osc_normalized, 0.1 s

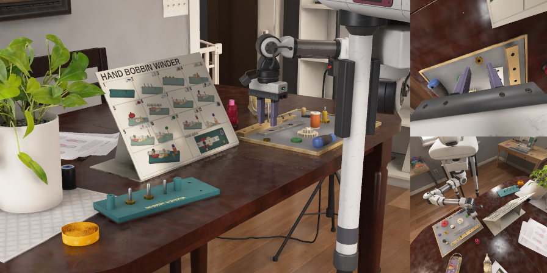R 633 110 69, 0 0 -100, 91 42 0, 36. Base. Camera -1139 999 583, 90 -35 -27, -37 -93 -1

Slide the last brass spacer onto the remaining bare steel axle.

[0.001, 0.002, -0.072, 0.000, 0.000, 0.000, 0.35, 0.000, 0.000, 0.000]
